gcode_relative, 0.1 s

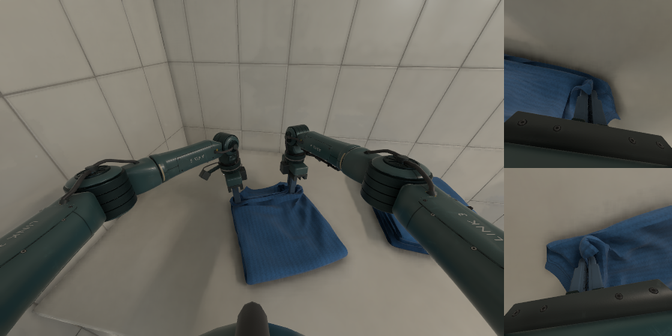R 616 -144 844, -10 -1 -100, -96 -24 10, 4. L 567 54 843, -8 -11 -99, 97 24 -11, 4. Base. Head 0 36. Camera 117 0 1302, 81 0 -59, 0 -100 0

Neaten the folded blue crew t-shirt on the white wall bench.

T1 G91 G1 X2.7 Y1.0 Z-0.9 A0.5 B-1.0 C0.5 S4.9
T2 G91 G1 X2.7 Y0.9 Z-0.8 A0.5 B-1.0 C0.0 S4.2
